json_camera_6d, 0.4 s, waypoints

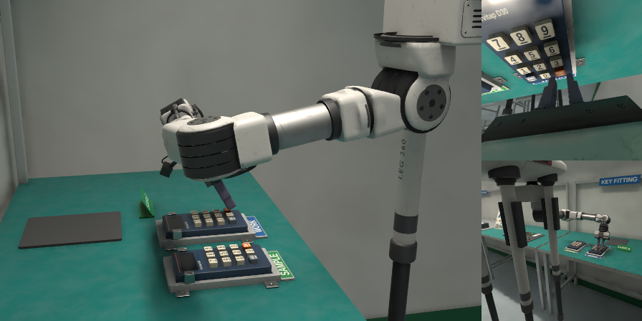R -27 91 1342, 47 82 34, -22 -27 94, 20. Base. Camera 508, 0 -96 -27
{"arm": {"position": [-0.027, 0.091, 1.342], "rotation": [-0.858, 0.510, -0.053, -0.216, -0.266, 0.939], "gripper": 0.020}, "base": [0.000, 0.000, 0.000]}

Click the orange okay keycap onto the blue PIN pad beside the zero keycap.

{"arm": {"position": [-0.027, 0.091, 1.342], "rotation": [-0.858, 0.510, -0.054, -0.217, -0.266, 0.939], "gripper": 0.002}, "base": [0.000, 0.000, 0.000]}
